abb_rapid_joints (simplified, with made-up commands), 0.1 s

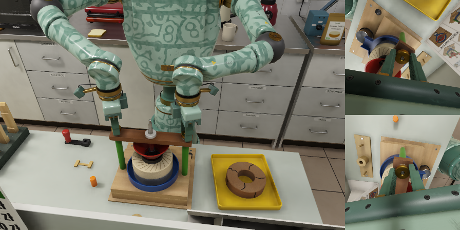R joints 94 23 -109 83 118 -85 153, 501 -117 247, 0 0 -100, -93 -36 0, 28. L joints 73 22 -78 81 108 -112 -154, 501 103 246, 0 0 -100, 93 37 0, 28. Torso joints 465. Base. Camera 1104 135 790, -78 -10 -62, -12 99 0
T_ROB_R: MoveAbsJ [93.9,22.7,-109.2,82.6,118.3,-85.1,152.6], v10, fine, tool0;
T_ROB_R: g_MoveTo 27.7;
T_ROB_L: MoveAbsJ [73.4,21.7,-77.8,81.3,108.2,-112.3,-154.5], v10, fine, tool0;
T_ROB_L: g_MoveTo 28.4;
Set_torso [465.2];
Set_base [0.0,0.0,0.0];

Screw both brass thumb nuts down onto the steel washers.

T_ROB_R: MoveAbsJ [94.0,22.7,-109.2,82.9,118.4,-85.1,152.9], v20, fine, tool0;
T_ROB_R: g_MoveTo 0.8;
T_ROB_L: MoveAbsJ [73.1,22.0,-77.5,81.3,108.1,-112.0,-155.0], v20, fine, tool0;
T_ROB_L: g_MoveTo 0.6;
Set_base [0.1,0.0,0.0];
